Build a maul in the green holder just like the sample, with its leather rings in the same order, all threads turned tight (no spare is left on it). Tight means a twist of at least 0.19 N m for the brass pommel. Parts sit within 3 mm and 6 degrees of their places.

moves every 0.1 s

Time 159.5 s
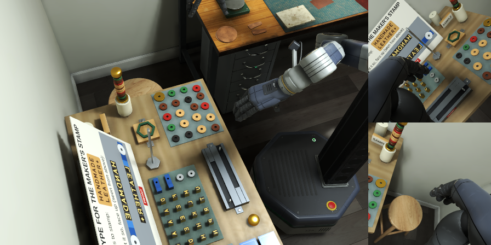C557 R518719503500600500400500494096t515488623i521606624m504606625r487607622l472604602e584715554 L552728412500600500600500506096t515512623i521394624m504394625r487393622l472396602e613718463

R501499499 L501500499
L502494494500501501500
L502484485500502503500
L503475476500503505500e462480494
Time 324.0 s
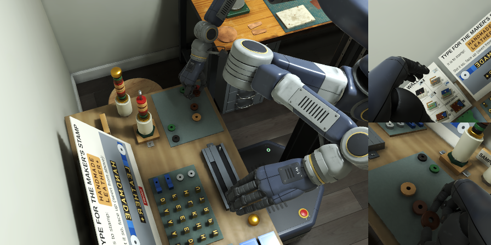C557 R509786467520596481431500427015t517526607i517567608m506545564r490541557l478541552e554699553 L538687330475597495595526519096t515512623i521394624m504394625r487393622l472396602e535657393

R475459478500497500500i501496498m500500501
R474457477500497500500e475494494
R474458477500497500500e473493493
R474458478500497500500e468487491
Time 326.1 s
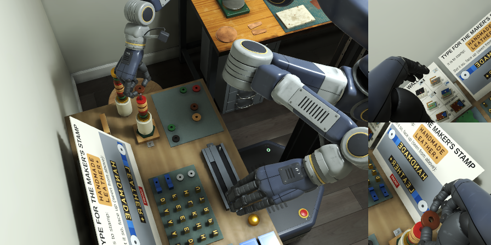C557 R465734431523596485443500418014t517526606i518567608m506544565r490543558l479541552e508681527 L538687330475597495595526519096t515512623i521394624m504394625r487393622l472396602e535657393

R502502500
R502505500
R502508500
R502513500
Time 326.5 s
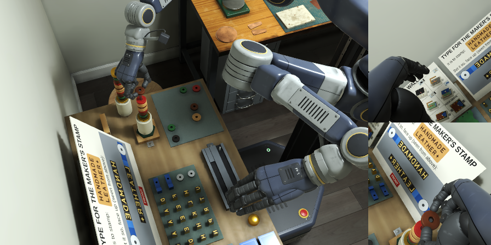C557 R465736431522596485443500418014t517526606i518567608m506544565r490543558l479541552e509682527 L538687330475597495595526519096t515512623i521394624m504394625r487393622l472396602e535657393

R501517500
R501519500
R502518500i500497499
R502510500t500501500i500499500e500504499
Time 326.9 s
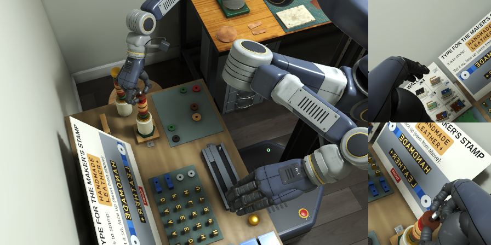C557 R465744431523596484443500418014t517526606i517567608m506544565r490543558l479541552e509687527 L538687330475597495595526519096t515512623i521394624m504394625r487393622l472396602e535657393

R501503500t500499500i500501500
Rt500497500i500502500
Rt500496501i500503500
Rt499495500i499504500
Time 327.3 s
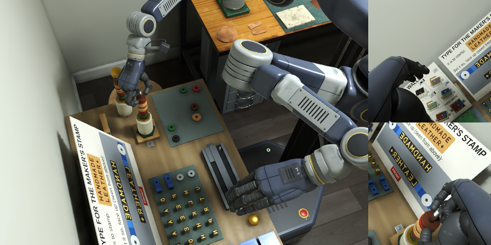C557 R465745431523596485443500418018t517523607i517570608m506544565r490543558l479541552e509687527 L538687330475597495595526519096t515512623i521394624m504394625r487393622l472396602e535657393

Ri499504500m500499504r500500502l500498502
Rm500500506r500498506l501498503
Rm500499507l500499505
Rm500500505r500500503l500500504
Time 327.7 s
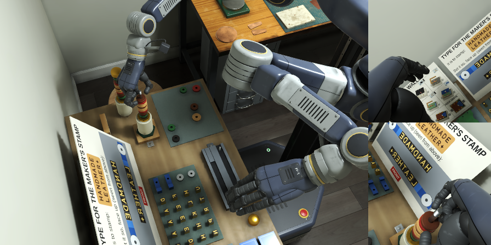C557 R465745431523596485443500418023t516520607i516573608m506544570r490541562l479539556e509687527 L538687330475597495595526519096t515512623i521394624m504394625r487393622l472396602e535657393

Rm500500504r500500502
Rr500500502l500500502
hold
R501498501
R498493507r500499501
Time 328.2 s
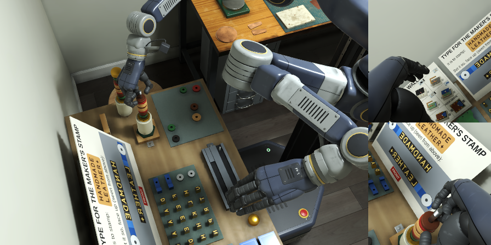C557 R465745431523596485443500418023t516520607i516574608m506544574r490541565l478539559e509687527 L538687330475597495595526519096t515512623i521394624m504394625r487393622l472396602e535657393

R495488516500499500500
R496483529500498500500
R498480539500497500500e516495520
R502482545500497500500e520494523
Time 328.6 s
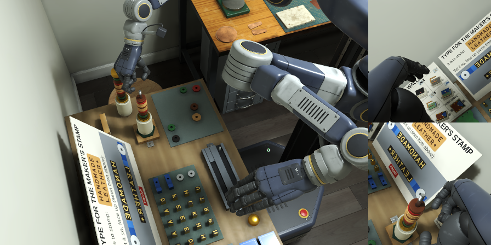C557 R463738443523596485445500416023t516520607i516574608m506544574r490540566l478539559e514686533 L538687330475597495595526519096t515512623i521394624m504394625r487393622l472396602e535657393

R507488545500496500500e522499522
R517504537500496500500e524507520
R526521525500495500500
R531533511500495499500
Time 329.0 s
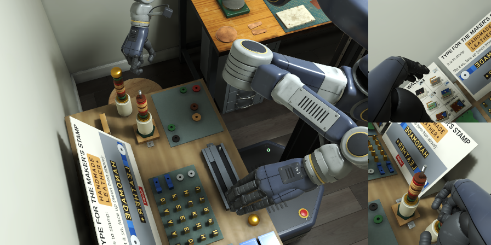C557 R469740459523596486450499413023t516520607i516574608m506544574r490540566l478539559e525688543 L538687330475597495595526519096t515512623i521394624m504394625r487393622l472396602e535657393

R532538501500496499500
R532539497500497500500e516519504
R532539498501497500500e516518503
R532540498501496500500e516519502
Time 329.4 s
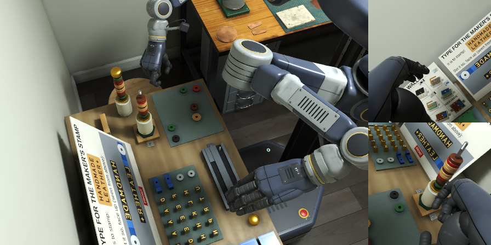C557 R483757460525596488455500411023t516520607i516574608m506544574r490540566l478539559e533698546 L538687330475597495595526519096t515512623i521394624m504394625r487393622l472396602e535657393

R532540497500496500500e516519501
R532539498500497500500e516518500
R531539498500497500500e517519499
R531539498500496501500e516520497
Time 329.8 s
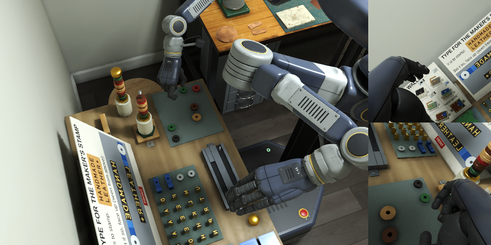C557 R496775459525596489460500408023t516520607i516574608m506544574r490540566l478539559e541706546 L538687330475597495595526519096t515512623i521394624m504394625r487393622l472396602e535657393

R531539498500496501500e516519496
R527534498500497500500e513516496
R522526498500498500500
R513514499
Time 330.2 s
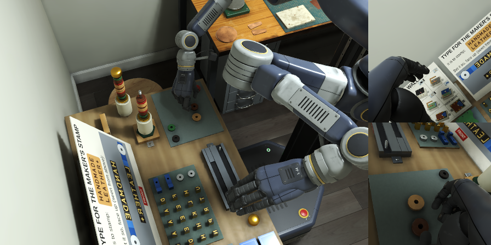C557 R508790459525596490464499407023t516520607i516574608m506544574r490540566l478539559e547713544 L538687330475597495595526519096t515512623i521394624m504394625r487393622l472396602e535658393

R505504500
hold
hold
R501506500
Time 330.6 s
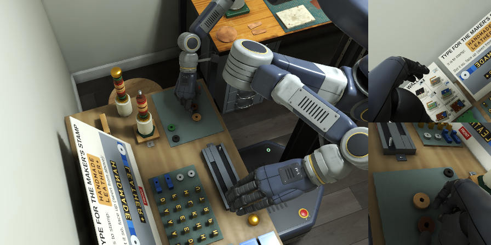C557 R508791459525596490464499407023t516520607i516574608m506544574r490540566l478539559e548714544 L538687330475597495595526519096t515512623i521394624m504394625r487393622l472396602e535658393

R501512501
R501513500
R501511500501500500500
R501507500
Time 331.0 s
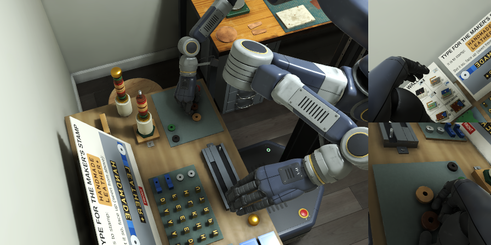C557 R509797459526596490465500406023t516520606i516573608m506544574r490540566l478539559e548717543 L538687330475597495595526519096t515512623i521394624m504394625r487393622l472396602e535658393

R501502500
hold
Rt501505500i501496500
Ri501495500
hold
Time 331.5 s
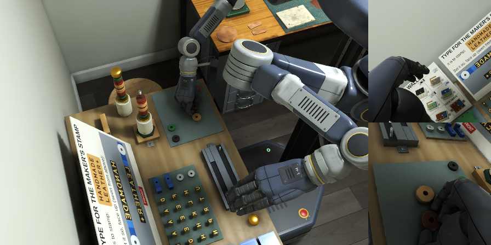C557 R509797459526596491465500406019t517523606i517570608m506544574r490540566l478539559e548717542 L538687330475597495595526519096t515512623i521394624m504394625r487393622l472396602e535658393

Rt500503500i500495500
Ri500495500
Rt499501500i500498500
Ri500498499m500500499
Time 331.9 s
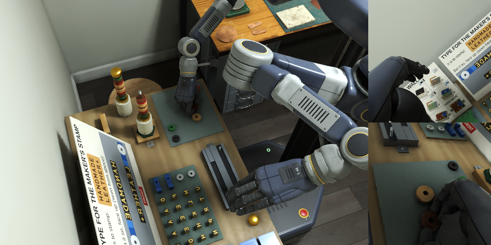C557 R509797459526596491465500407016t517524606i517566608m506544574r490540566l478539559e548717542 L538687330475597495595526519096t515512623i521394624m504394625r487393622l472396602e535658393

Rt500504499i501496498m500500497r500500497l501500498
Rt500506498i501494497
Rm500500497r500500497l501500497
Rt500507498i501491497m500500497r500500497
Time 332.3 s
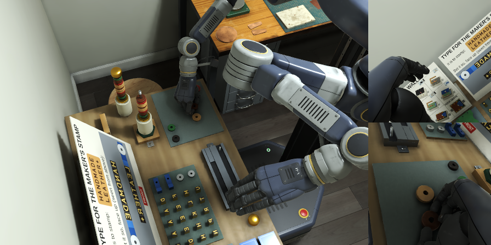C557 R509797459526596491465500407014t517526606i517567607m506544571r490540563l479539557e548717542 L538687330475597495595526519096t515512623i521394624m504394625r487393622l472396602e535658393

Rt500507498m500500497r500500497l501500498
Rm500500497r500500497l500500498
R501499500m500500497r500500497l500500498
R501494499
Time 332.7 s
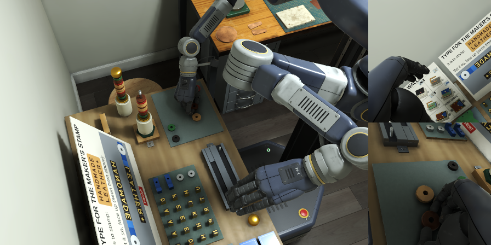C557 R509797459526596491465500406014t517526607i517566608m507544567r490540560l479539554e548717542 L538687330475597495595526519096t515512623i521394624m504394625r487393622l472396602e535658393

R499487498t500506498i501492497m500500497r500501497l500501498
R494478495500501500500t500503498i501495498m500500497l500501498
R488470492500502500500m500501498e486487503
R483464489500504500500r499502500l500501500e480483502
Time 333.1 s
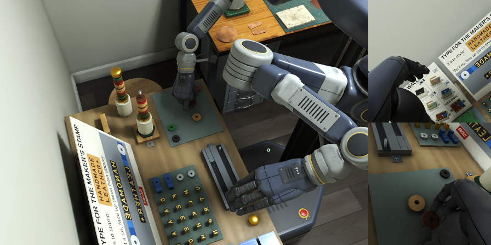C557 R505788457525596490463500407014t518526607i517567608m507544564r491541557l479540552e545713544 L538687330475597495595526519096t515512623i521394624m504394625r487393622l472396602e535657393

R479459486499505500500t500502499m500501501e478482501
R478457485499505500500m500500501
R478456485500505500500
R477456485500505500500
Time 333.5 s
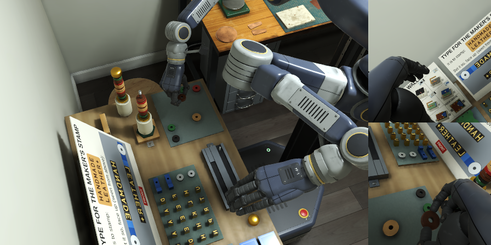C557 R496770451525596488456500410015t518526607i517567608m507545565r490542557l478541552e535705544 L538687330475597495595526519096t515512623i521394624m504394625r487393622l472396602e535657393

R478457485500505500500e474479494
R478457485500504500500e474477493
R478456485500504500500e475478491
R478457485500505500500e477478490
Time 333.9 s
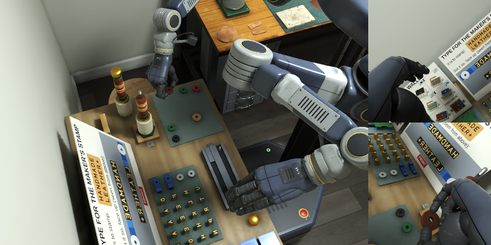C557 R485751444524596487450501413015t518526607i517567608m507545565r490542557l478541552e525695541 L538687330475597495595526519096t515512623i521394624m504394625r487393622l472396602e535657393

R478457485500505500500e478478489
R476460484500505500500e478479487
R475465483500504501500e478481484
R473477482500503501500e479488481
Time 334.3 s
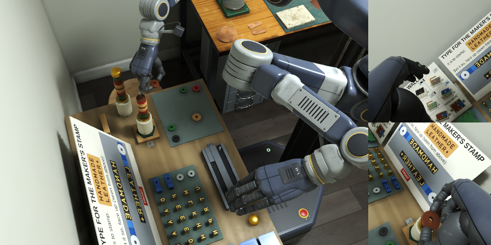C557 R474734437523596485444500417015t518526607i517567608m507545565r490542557l478541552e515686535 L538687330475597495595526519096t515512623i521394624m504394625r487393622l472396602e535657393

R474491483e480495478
R481502487
R489507492t499503499
R496505497t499502499
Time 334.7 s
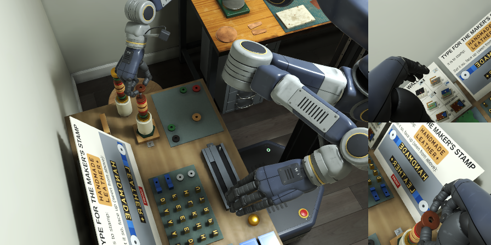C557 R465733431523596485443501418015t518526607i517567608m507545565r490542557l478541552e509685527 L538687330475597495595526519096t515512623i521394624m504394625r487393622l472396602e535657393

hold
hold
hold
R502501500
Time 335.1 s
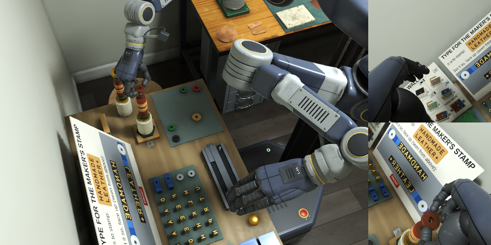C557 R465733431522596485443500418015t517526607i517567608m507545565r490542557l478541552e509686527 L538687330475597495595526519096t515512623i521394624m504394625r487393622l472396602e535657393

R502503500
R501505500
R501507500
R502510500
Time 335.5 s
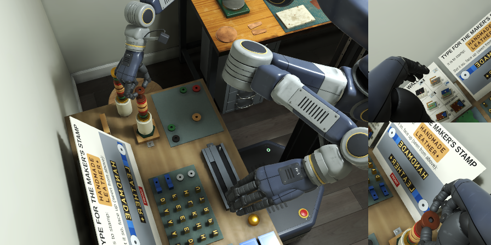C557 R465736431523596485443500418015t517526607i517567608m507545565r490542557l478541552e509687527 L538687330475597495595526519096t515512623i521394624m504394625r487393622l472396602e535657393

R501513500
R501515500
R502515500i501496499e500508497
R501509500t500501500i500499500e500503499
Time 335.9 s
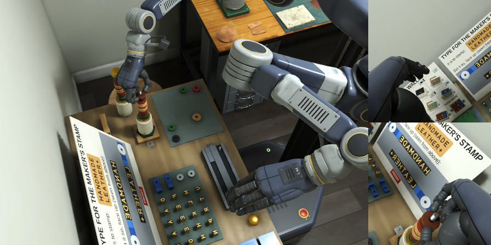C557 R465742431523596485443500418014t517526607i518567608m507545565r490542557l478541552e510691527 L538687330475597495595526519096t515512623i521394624m504394625r487393622l472396602e535657393

Rt500499500i500501500e499499499
Rt500497500i500502500
Rt500496500i500503500
Rt499495500i499504500
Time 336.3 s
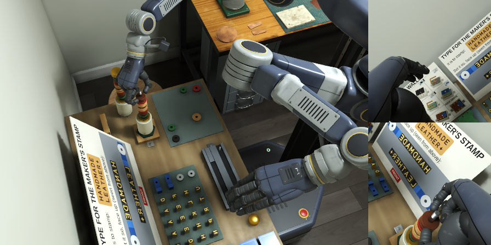C557 R465743431522596485443500418018t517523607i517569608m507545565r490542557l478541552e510690527 L538687330475597495595526519096t515512623i521394624m504394625r487393622l472396602e535657393

Ri499505500m500499504r500498503l500498502
Ri499503499m500500506r500498504l500498503
Rm500500506r500497504l500499502
Rm500500505r500498503l501500502
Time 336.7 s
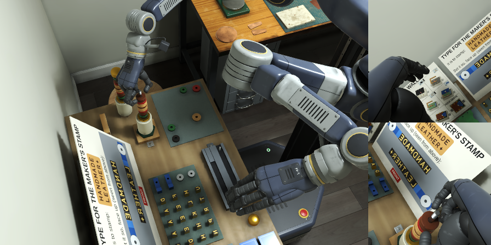C557 R465743431522596485443500418024t516520607i516573608m507544570r490540561l478539555e510690527 L538687330475597495595526519096t515512623i521394624m504394625r487393622l472396602e535657393

Rm500499504r500500502
Rr500500502l501500502
Rr500500502
Rr500500502l500500502
hold
R501498501t500501500i500499500r500501502l500500502
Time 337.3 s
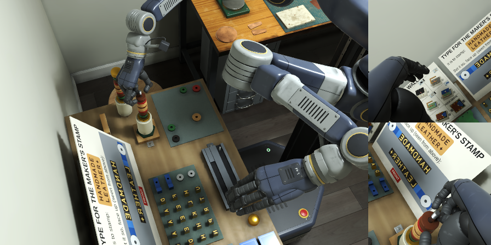C557 R465743431522596485443500418023t516520607i516573608m506543574r490539565l478539558e510690527 L538687330475597495595526519096t515512623i521394624m504394625r487393622l472396602e535657393

R499492507r500501501
R497485516
R500478528
R506476538500499500500
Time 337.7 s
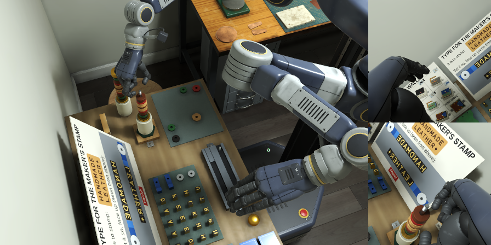C557 R464737438522596485443500418022t516520607i517573608m506543574r490540566l478539559e513689531 L538687330475597495595526519096t515512623i521394624m504394625r487393622l472396602e535657393

R514490541499496500500e523500524
R520509538500492500500
R523527530500490499500
R524539523500489499500
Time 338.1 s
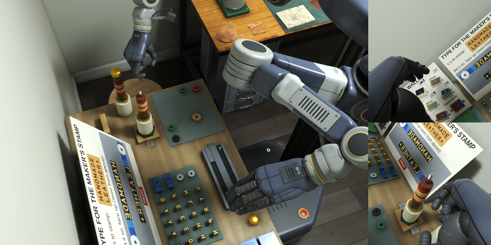C557 R471740455524596486451500413022t516520607i517573608m506543574r490540566l478539559e524693541 L538687330475597495595526519096t515512623i521394624m504394625r487393622l472396602e535657393

R525543519500488500500e520525505
R525543519501488500500e519521504
R525543519501489500500e518520502
R525543519500489500500e518520501
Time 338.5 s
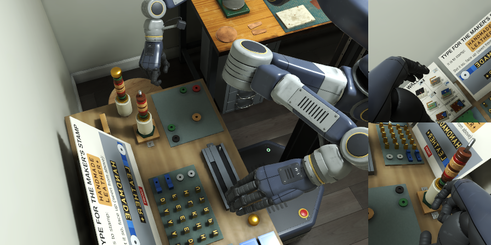C557 R481759463526596491467500405022t516520607i517573608m506543574r490540566l478539559e533703543 L538687330475597495595526519096t515512623i521394624m504394625r487393622l472396602e535657393

R524542520500489500500e516519499
R524542520500489500500e515517498
R524543519501489500500e513516497
R524542518501489500500e511515496
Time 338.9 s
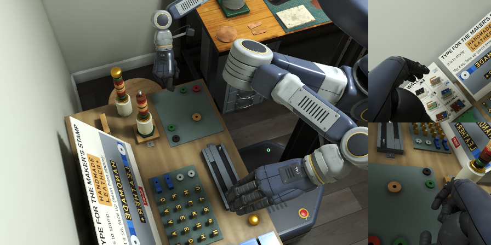C557 R491779473527596495484500401022t516520607i517573608m506543574r490540566l478539559e541711543 L538687330475597495595526519096t515512623i521394624m504394625r487393622l472396602e535657393

R522536516500490500500e509513496
R517529513500492500500
R510516508500495500500
hold
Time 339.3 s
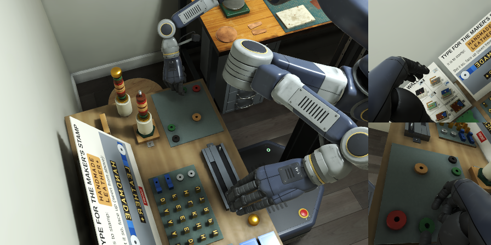C557 R498791479528596498496499400022t516520607i517573608m506543574r490540566l478539559e544716541 L538687330475597495595526519096t515512623i521394624m504394625r487393622l472396602e535657393

R501499500
hold
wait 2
R500506499
R499512500
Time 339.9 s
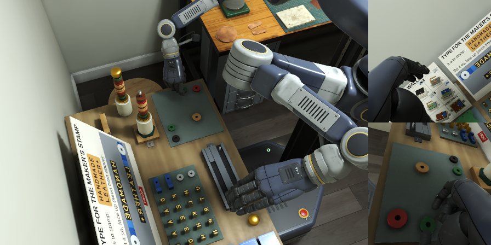C557 R498792479528596498496500400022t516520607i517573608m506543574r490540566l478539559e544716541 L538687330475597495595526519096t515512623i521394624m504394625r487393622l472396602e535657393

R500513500501500501500
R501511500
R501506499
hold
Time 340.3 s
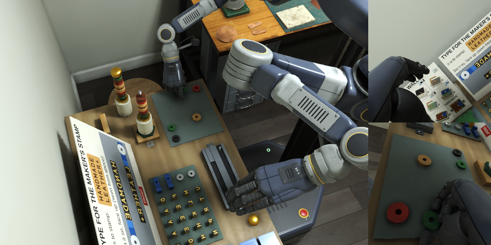C557 R498797479527596499496500400022t517520606i517572608m506543574r490540566l478539559e544718539 L538687330475597495595526519096t515512623i521394624m504394625r487393622l472396602e535657393

R501500500t500501500
Rt500504500i500496500
Rt501505500i501495500
R501500499
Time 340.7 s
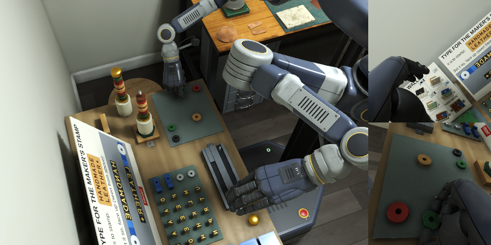C557 R498797479527596499496500400017t517524606i517569608m506543574r490540566l478539559e544718539 L538687330475597495595526519096t515512623i521394624m504394625r487393622l472396602e535657393

Rt500503500i500495500
Ri500495500
Rt500502500
Rt499501499i500499499
Rt500504499i501496498m500500497r500500497l501500498
Rt500506498i501494497
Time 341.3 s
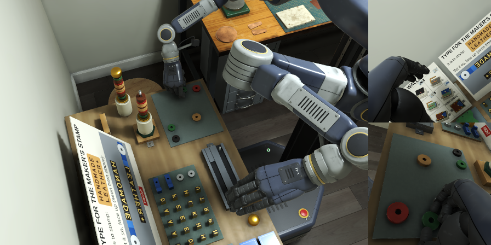C557 R498797479527596499496500400013t517526606i518565608m507543572r490540565l479540558e544718539 L538687330475597495595526519096t515512623i521394624m504394625r487393622l472396602e535657393

Rt500503499i501496498m500500497r500500497l501500497
Rt500503499i501495498m500500497r500500497
Rt500502499i501496498m500500497r500500497l500500498
Rt499500500i500497499m500500497r500500497l500500498
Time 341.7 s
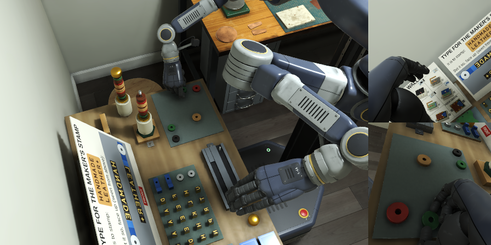C557 R498797479527596499496500400013t518527606i518566608m507543569r490540561l479540555e544718539 L538687330475597495595526519096t515512623i521394624m504394625r487393622l472396602e535657393

R501499500t499500499m500500497r500500497l500500498
R501494499m500500497r500501498l500501498
R499486498500501500500t500503499i501495499m500501498
R495477492500504500500e496490505
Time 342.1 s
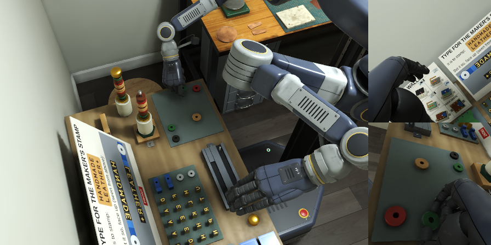C557 R497793478527596499494500400013t517526606i517566608m507544565r490541559l478541553e544718540 L538687330475597495595526519096t515512623i521394624m504394625r487393622l472396602e535657393

R491469485500507500500r500502499e493488505
R487463479500509500500e490488504
R484459475500510500500e487487503
R483457474499511500500e484485502
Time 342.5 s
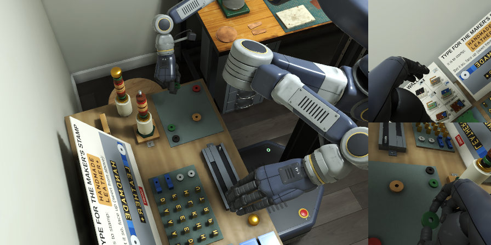C557 R491777468527596495481500402013t518527606i518566608m507544565r490542558l478541553e540712542 L538687330475597495595526519096t515512623i521394624m504394625r487393622l472396602e535657393

R483457474499511500500
R483458474500511500500i501495498
R483458474500511500500
R483457474500511500500e478479497
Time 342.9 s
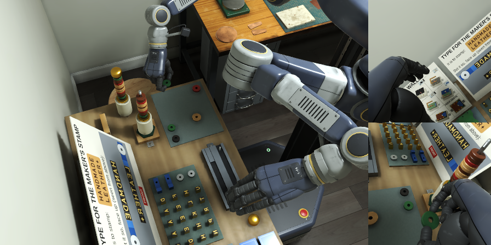C557 R483758457526596490464500407013t518527607i518566608m507544565r490542558l478541553e532705542 L538687330475597495595526519096t515512623i521394624m504394625r487393622l472396602e535657393

R484457475500511500500t500502499e476476495
R484457474500511500500e476475493
R483458474499511500500e476476490
R483460473499511500500
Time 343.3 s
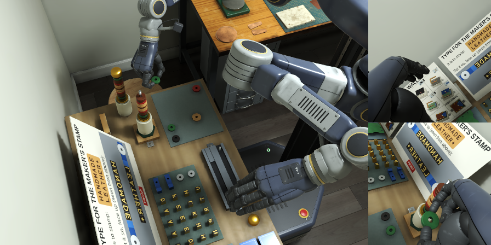C557 R475740445524596486450500414013t518527607i518566608m507544565r490542558l478541553e522694539 L538687330475597495595526519096t515512623i521394624m504394625r487393622l472396602e535657393

R482464473500510500500
R481476472500506501500
R482490472
R487501479e483498480
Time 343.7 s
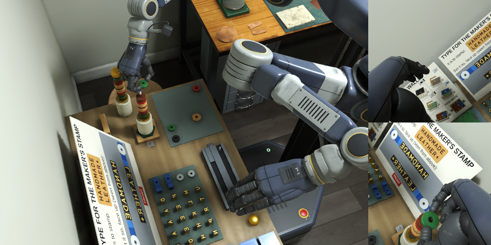C557 R467732433523596485444500417013t518527607i518566608m507544565r490542558l478541553e512687530 L538687330475597495595526519096t515512623i521394624m504394625r487393622l472396602e535657393

R492507487e490500487
hold
R501502499
hold
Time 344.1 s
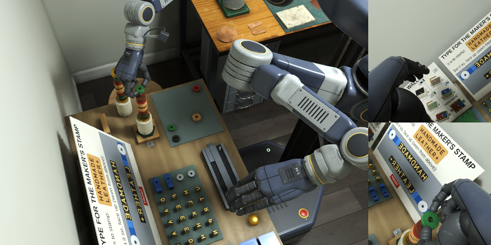C557 R465734431522596484443500418013t518527607i518566608m507544565r490542558l478541553e509687527 L538687330475597495595526519096t515512623i521394624m504394625r487393622l472396602e535657393

R502499500
R501499500
R501500500
R501502500
R501505501
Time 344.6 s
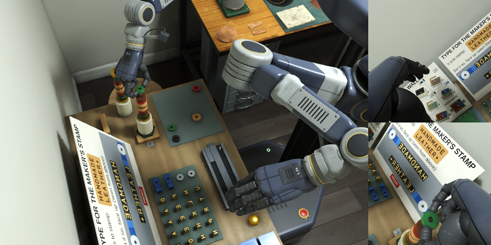C557 R465734431522596484443500418013t518527607i518566608m507544565r490542558l478541553e509688527 L538687330475597495595526519096t515512623i521394624m504394625r487393622l472396602e535657393

R501509501
R501514500
R501517500i500496498
R502511500t500501500i500499500
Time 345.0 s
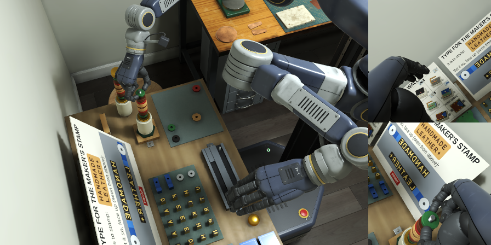C557 R465740431522596484443500418013t518527607i518566608m507544565r490542558l478541553e510691527 L538687330475597495595526519096t515512623i521394624m504394625r487393622l472396602e535657393

Rt500499500i500501500
Rt499497500i500502500
Rt500496501i500503500
Rt500495500i500504500
